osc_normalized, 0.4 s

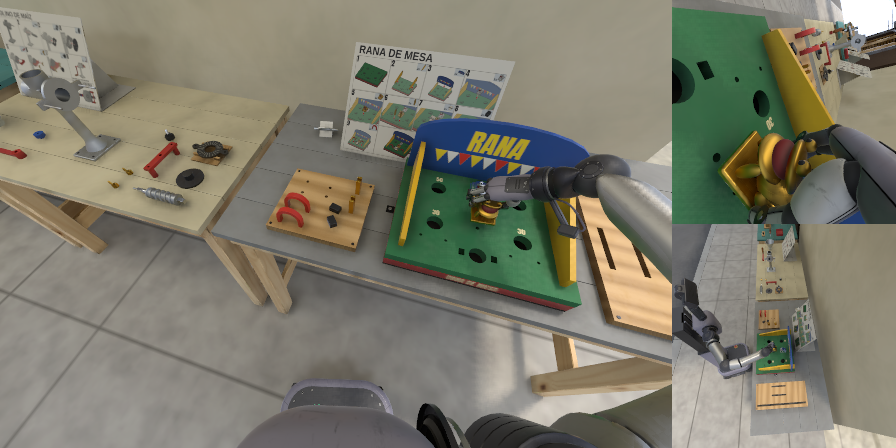R 524 -335 54, 36 -10 -93, 26 97 0, 46, tips 12 12 105, 19 69 105, 5 72 106, -9 36 47. Base. Camera 123 -1 527, 58 2 -82, 3 -100 0

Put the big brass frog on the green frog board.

[0.002, 0.001, -0.002, 0.000, 0.000, 0.000, 0.23, 0.000, 0.000, 0.000, 0.000, 0.000, 0.000, 0.000, 0.000, 0.000, 0.000, 0.000, 0.000, 0.000, 0.000, 0.000]
